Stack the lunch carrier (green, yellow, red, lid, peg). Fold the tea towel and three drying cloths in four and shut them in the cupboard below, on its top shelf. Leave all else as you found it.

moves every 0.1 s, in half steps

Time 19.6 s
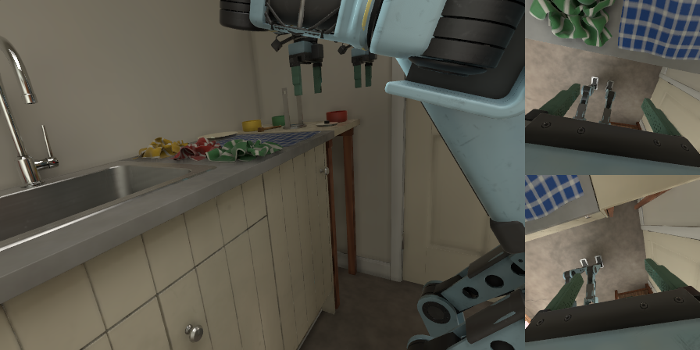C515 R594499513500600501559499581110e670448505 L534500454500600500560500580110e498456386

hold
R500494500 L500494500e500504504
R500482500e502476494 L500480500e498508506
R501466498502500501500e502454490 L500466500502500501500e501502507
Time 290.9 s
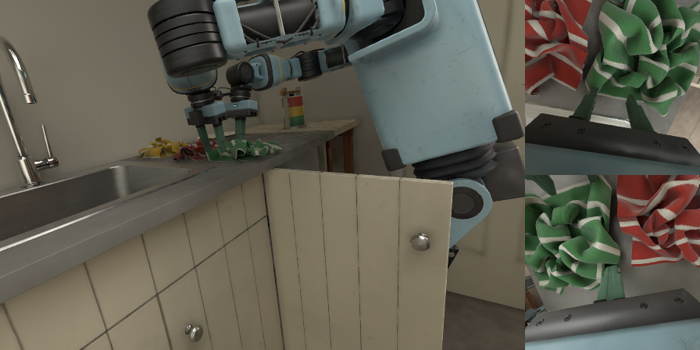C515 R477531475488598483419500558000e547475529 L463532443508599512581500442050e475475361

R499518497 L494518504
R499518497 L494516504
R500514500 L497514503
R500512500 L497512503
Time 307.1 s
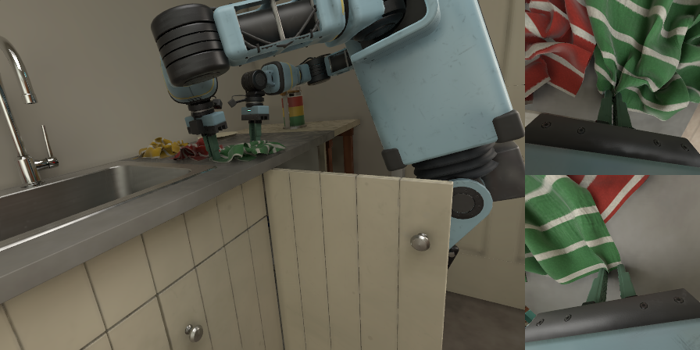C515 R489536499489599492441500581020e558479546 L462538444508599511581500442005e475477363

R500508500
hold
hold
R501506498501500498495
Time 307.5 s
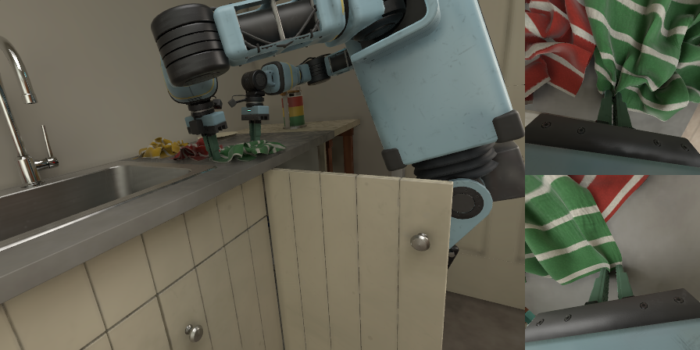C515 R488536500489599492441500581011e558479547 L462538444508599511581500442005e475477363

hold
hold
R500508500
R500506500498500499497
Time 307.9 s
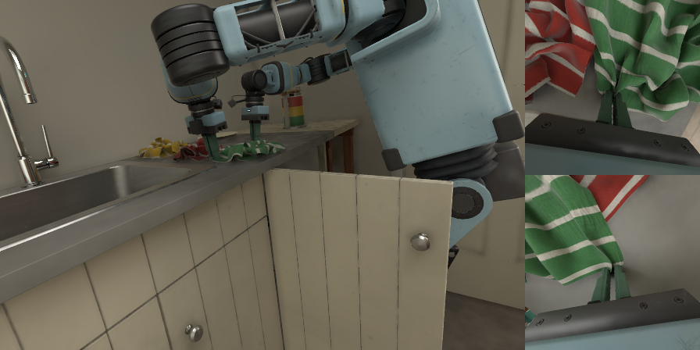C515 R489536499490599493441500581009e558478546 L462538444508599511581500442005e475477363

hold
R500506500500500500503
hold
R497508501500500500495
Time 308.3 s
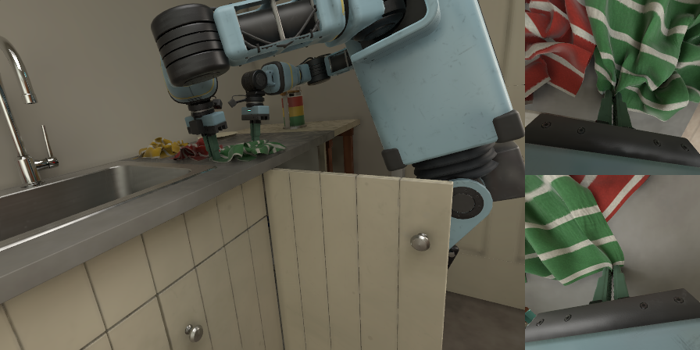C515 R489536499489599493441500581006e558479546 L462538444508599511581500442005e475477363

hold
R500506500
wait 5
R498502499500500500513
R500504500
R500506500
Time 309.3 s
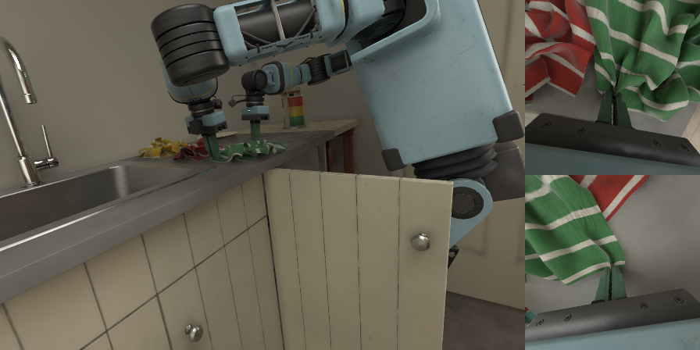C515 R489536499489599493441499581002e558479546 L462538444508599511581500442005e475477363

hold
hold
hold
hold
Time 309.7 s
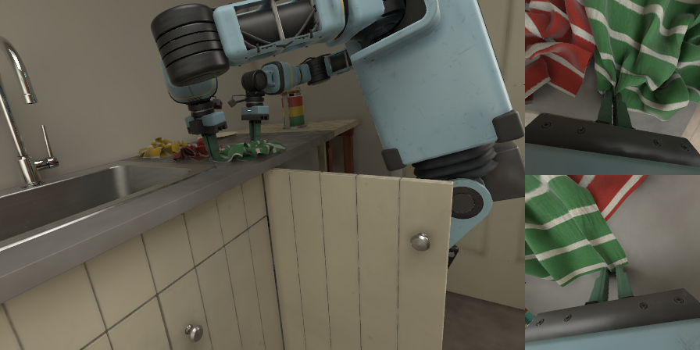C515 R488536500489599493441499581014e558479547 L462538444508599511581500442005e475477363

R502506496
R502506496499498497516
hold
hold
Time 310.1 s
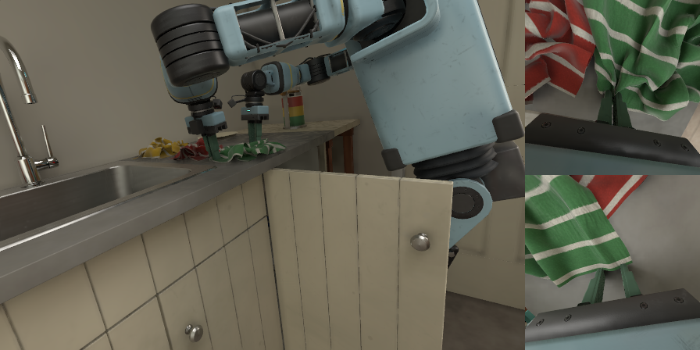C515 R488536500489599493441499581029e558479546 L462538444508599511581500442005e475477363

hold
R501500494498500499511
R498490490
R491480490500500500510
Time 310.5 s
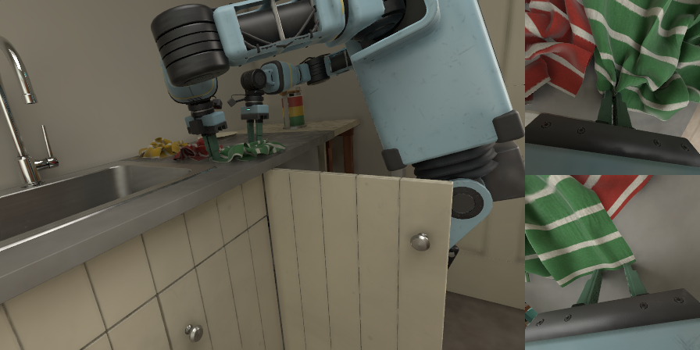C515 R488535498490599492441500581047e558478546 L462538444508599511581500442005e475478363

R491474492
R494482493
R497492497
hold
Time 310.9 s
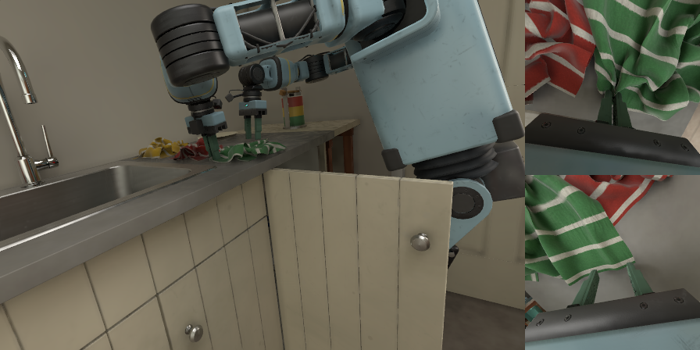C515 R487532497490599493441500581050e556476545 L462538444508599511581500442005e475477363

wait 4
R497502501
hold
R498502499
hold
hold
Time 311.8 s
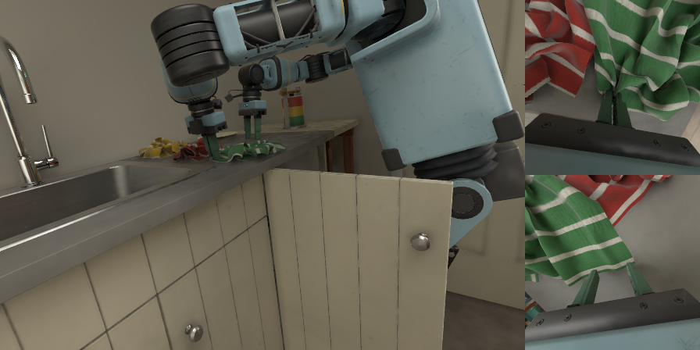C515 R487532497490599492441500581050e556476545 L462538444508599511581500442005e475477363

R493506497500492500500
R484510496500482500500
R481512494501478498500
R482514492501480498500
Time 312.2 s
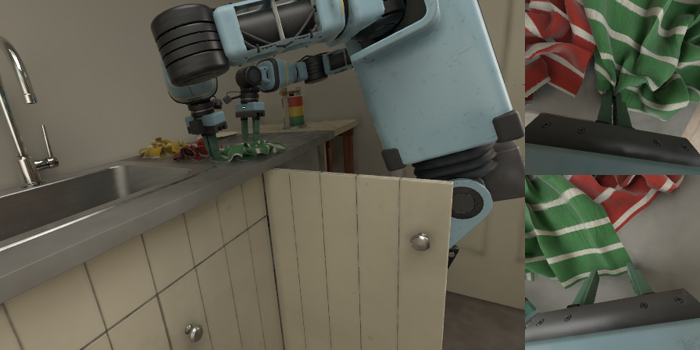C515 R484533496491599492433500574050e554477542 L462538444508599511581500442005e475477363

R489518495
R496520498500496500500
R497512501
hold
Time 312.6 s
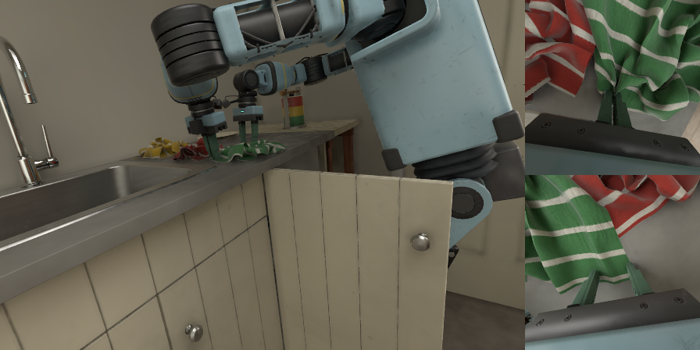C515 R483536496492599491429500570050e553479540 L462538444508599511581500442005e475477363

R500506500
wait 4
R500508500
hold
R500506500
R500506500498500499491
hold
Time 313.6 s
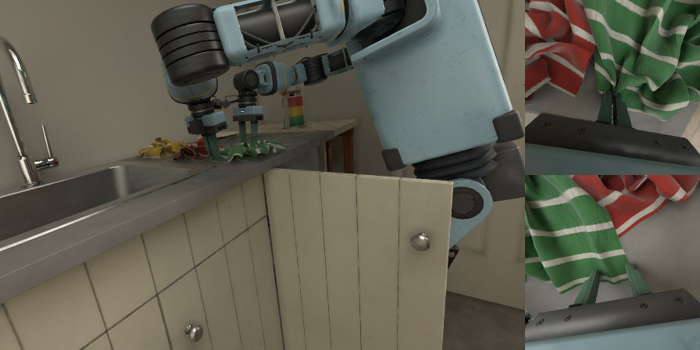C515 R483536496492599491428500570042e553479540 L462538444508599511581500442005e475477363

R500508500
R500508500500502500503
R500506500500502500497
hold
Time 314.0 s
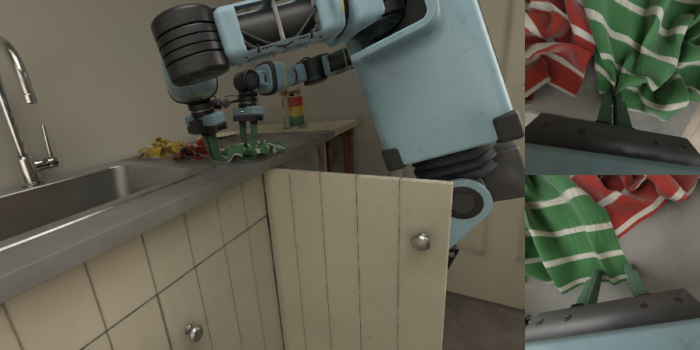C515 R483536496491599491429500570039e553479540 L462538444508599511581500442005e475477363

hold
R500508500
R500508500499500497492
hold
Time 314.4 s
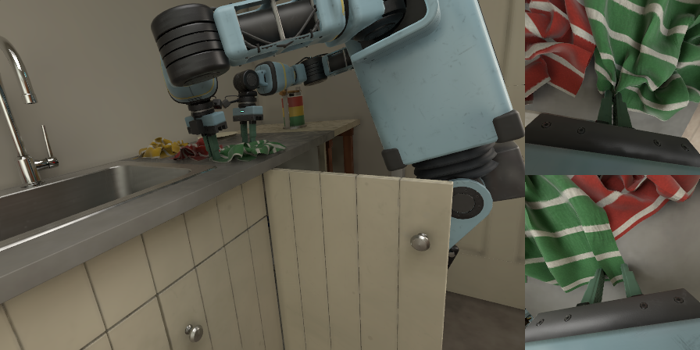C515 R483536496492599491429500570031e553479540 L462538444508599511581500442005e475477363

hold
R500506500500500500503
R500508500500500500496
hold
R499506502
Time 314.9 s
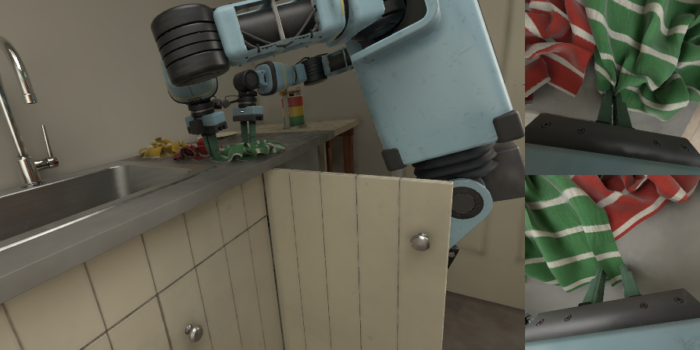C515 R483536496492599492429500570027e553479540 L462538444508599511581500442005e475477363

hold
R500508500498500499493
hold
R502508501500502500494
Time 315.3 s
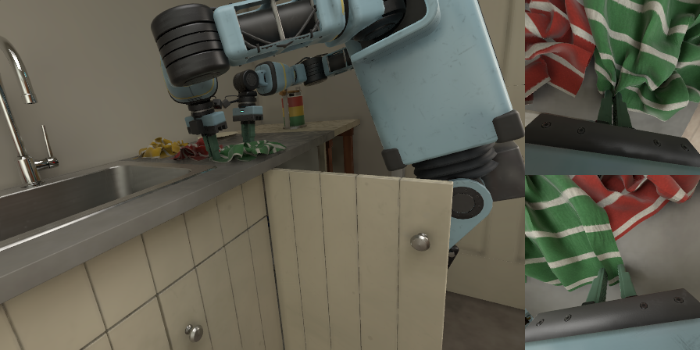C515 R483536496492599491428500570020e553479540 L462538444508599511581500442005e475477363

hold
R499508502501500498495
hold
R500506500498500499496
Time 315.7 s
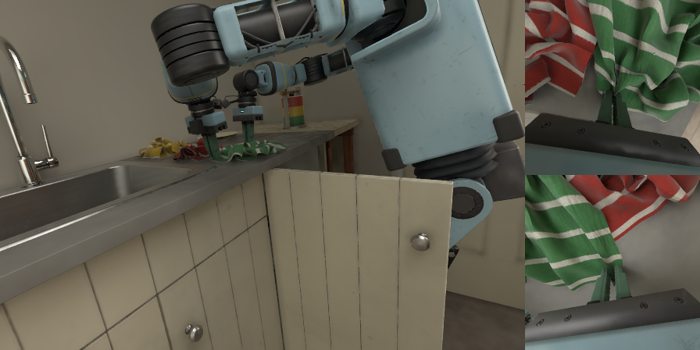C515 R483536496492599492429500570010e553479540 L462538444508599511581500442005e475477363

hold
R502508501
hold
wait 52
R500504500 L501504498
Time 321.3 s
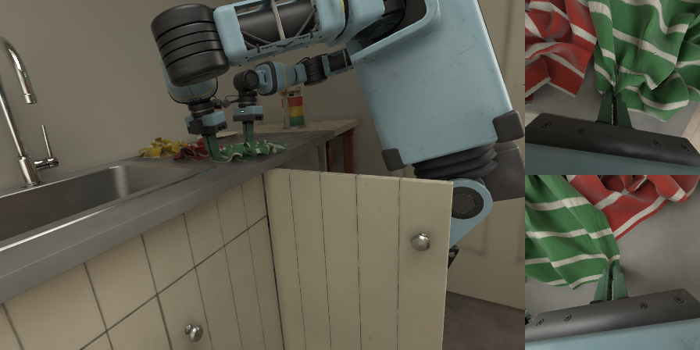C515 R483536496491599491429500570005e554479540 L462538444508599511581500442005e475477363

R502500501 L501500498
R501490503 L500490500500500500495
R501478503 L500478500
R503466503500500500495 L500466500
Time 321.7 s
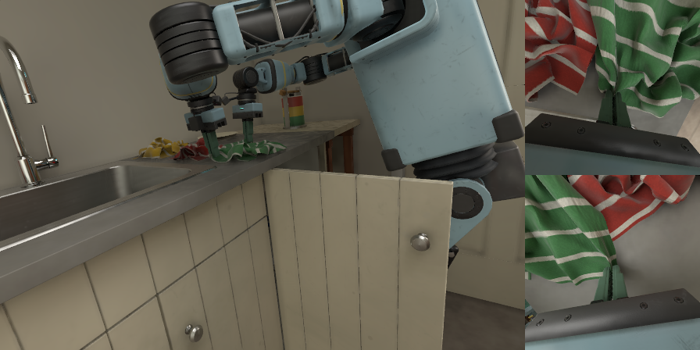C515 R483533496492599491429501570004e554478541 L462534444508599511581500442003e475477363

R507460505500498500500 L502460501
R512452507501492498500 L502452505500498500500
R518446510501488498500 L503444508498496499500
R521440511503488499500 L504438510497496501500
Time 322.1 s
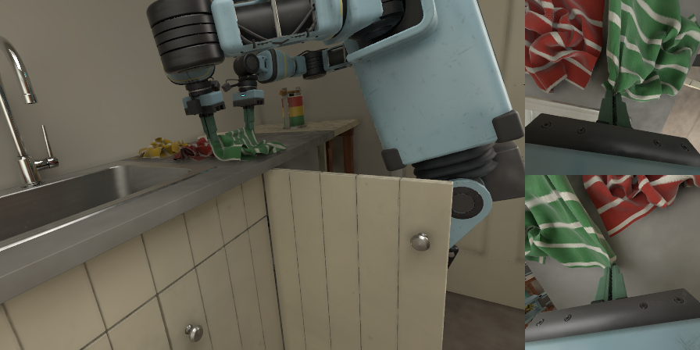C515 R486521498493599491424501565003e555473543 L462523446507599511582500443003e474473364

R525436513503486499500 L505434513497494501500
R526434511501484498500e512462518 L505434513497494501500
R525436513501484498500e512460518 L505434513498494499500
R524436515501486498500 L505436513497496501500e493468521
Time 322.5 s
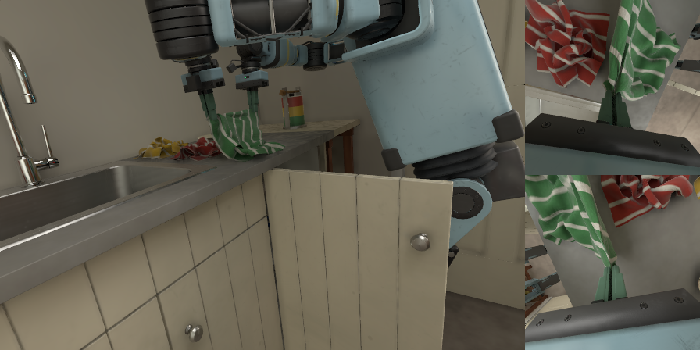C515 R491507500494599491417500556003e557465548 L463508449506599510585500447003e472468367

R524440519501488498500 L508438517497496501500
R528438527 L513436525
R530442537501498498500 L518442534498500499500
R531442544 L520442539497502501500
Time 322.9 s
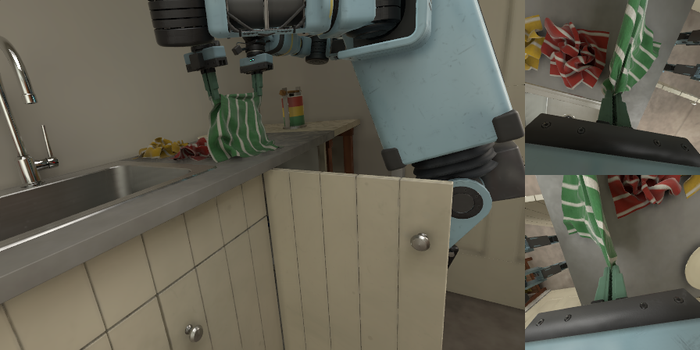C515 R497493506495599491415500552003e562458552 L466495455506599509585500448003e471462375

R531442546502502496500 L521442542497504501500
R532442546503504497500 L523440543e497458549
R532442546503504499500e535456524 L524442541499502502500e501444544
R533442545501504498500e540446524 L522442540499504502500e506448548
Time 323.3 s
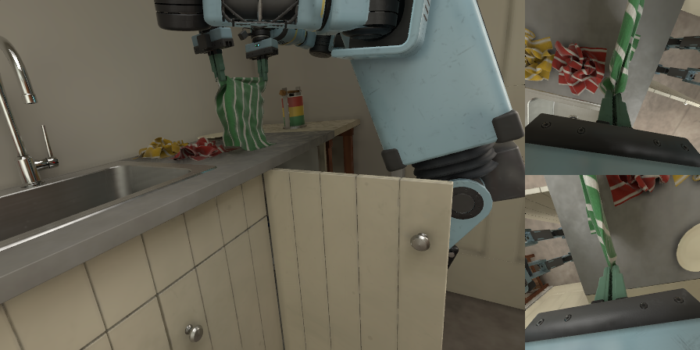C515 R504480515495600492416500554003e568451558 L472482465505599509584500446003e470453385

R532438546501504498500e540450519 L521438542e509444545
R532444548503504497500e539452516 L521444542498502499500e513444545
R532444548503504497500e540450513 L522444540497502501500e515448546
R531446546503504499500e542450509 L521446537497504501500e518448540
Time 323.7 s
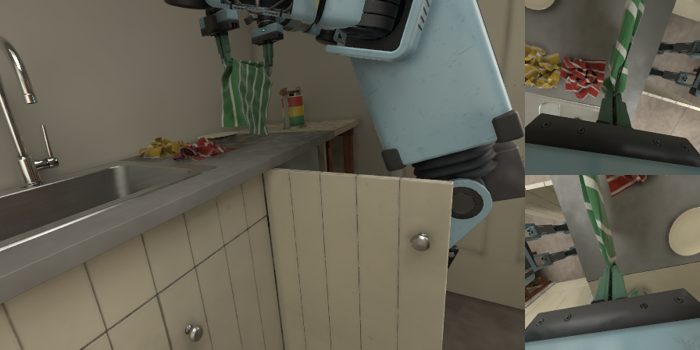C515 R511467524495600492417500556003e577440561 L477469474506600508583500444003e472441396

R527454540501504498500e536458507 L517454531e520448535
R518468529 L510468522
R511484520 L502484510
R504494510503502499500
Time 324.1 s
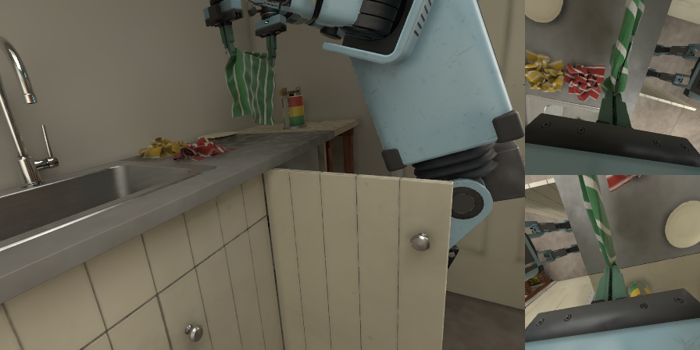C515 R514461529495600492418501557003e582435562 L480463479506600508582500443003e475434401

L494500498
hold
hold
hold
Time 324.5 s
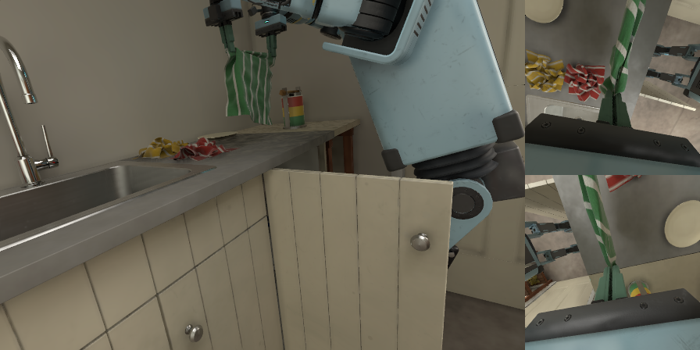C515 R514461529495600492418500557003e582434562 L480462479506600508582500443003e475434402

hold
hold
hold
hold
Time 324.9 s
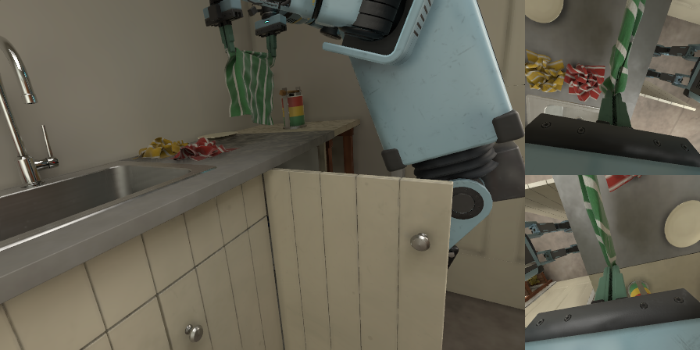C515 R514461529495600492418500557003e582434562 L480462479506600508582500443003e475434402

hold
hold
hold
hold
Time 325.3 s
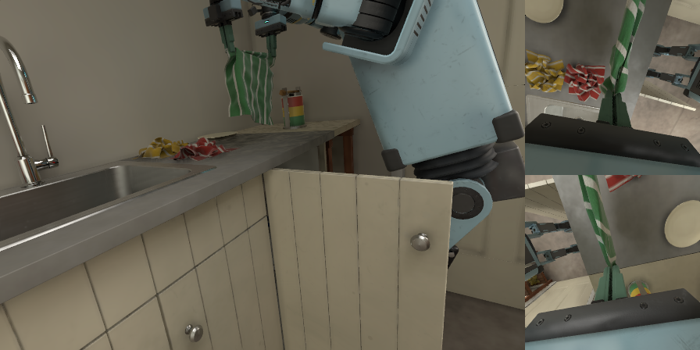C515 R514461529495600492418500557003e582434562 L480462479506600508582500443003e475434402

hold
hold
hold
hold
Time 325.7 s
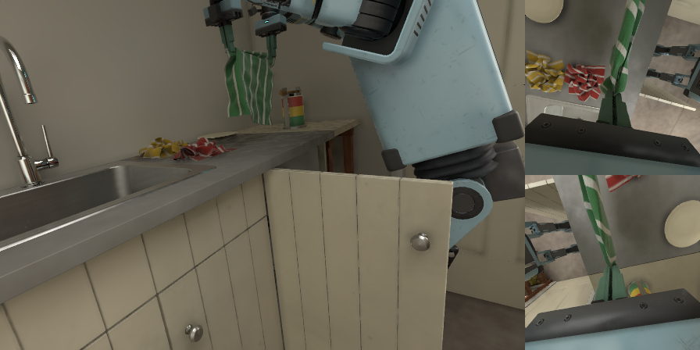C515 R514461529495600492418500557003e582434562 L480462479506600508582500443003e475434402

hold
hold
hold
hold
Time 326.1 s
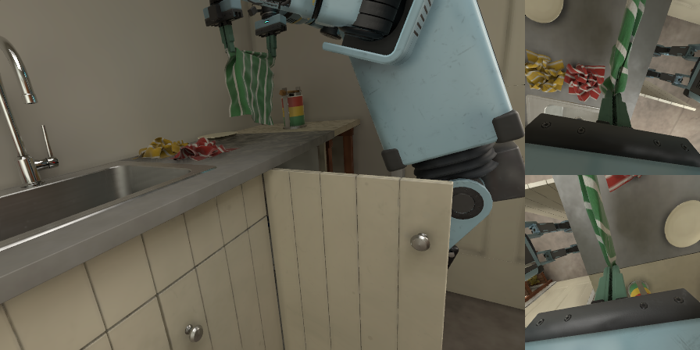C515 R514461529495600492418500557003e582434562 L480462479506600508582500443003e475434402

hold
hold
hold
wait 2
R506504502 L501504494
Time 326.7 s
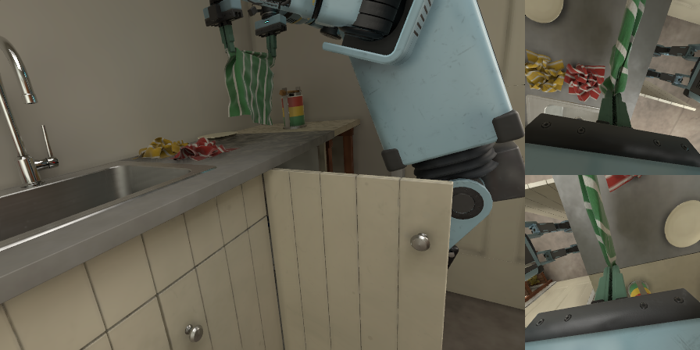C515 R514461529495600492418500557003e582434562 L480462479506600508582500443003e475434402

R513506501503500497500 L508508491
R528514495 L523514486
R542520488504502495500 L538520482
R553524483507502494500 L548524479
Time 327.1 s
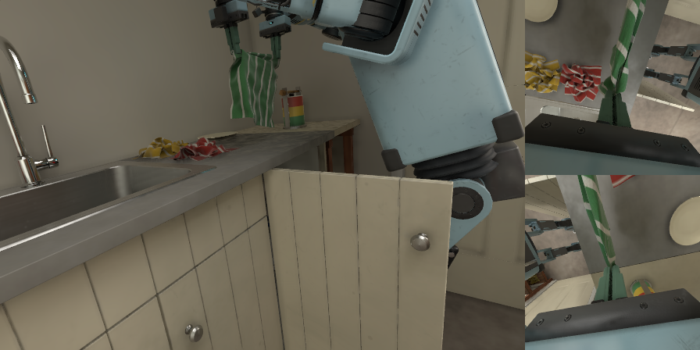C515 R519464527496600494418500557003e585435564 L485465477506600508582500443003e475435399

R558526481 L553526477
R559528479504500495500e532502516 L557528474
R559528479505500493500 L556530476e497504486
R554528480507502494500 L553530477e498502488
